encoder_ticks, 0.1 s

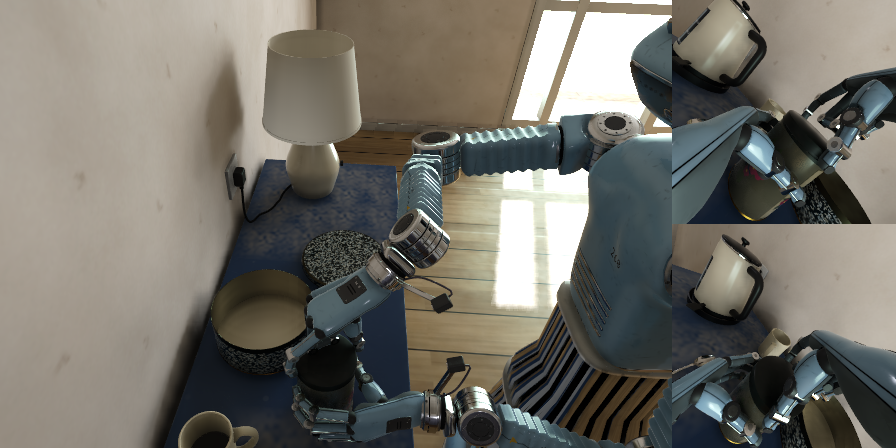R joints 82 24 -65 94 38 -70 60, 574 169 145, -1 0 -100, 87 49 -1, 61, tips 15 30 128, 16 146 127, 7 68 66, -10 64 58, -22 62 52. L joints 0 16 -7 113 -14 -20 113, 569 170 84, 61 -78 -10, -79 -62 -1, 97, tips 16 -33 129, 25 -146 128, 7 -146 127, -11 -146 122, -28 -143 107. Torso joints 349. Camera 543 591 776, 4 -77 -64, -100 -7 2
2986,2319,1311,3117,2484,1254,2726,61,15,30,128,16,146,127,7,68,66,-10,64,58,-22,62,52,2048,2228,1964,3335,1894,1826,3336,97,16,-33,129,25,-146,128,7,-146,127,-11,-146,122,-28,-143,107,349

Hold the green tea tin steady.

2986,2318,1311,3117,2484,1253,2726,59,15,30,128,16,146,127,7,68,67,-10,64,58,-21,62,51,2048,2228,1964,3335,1895,1824,3336,82,16,-37,130,25,-141,129,6,-143,127,-11,-144,123,-28,-143,107,349
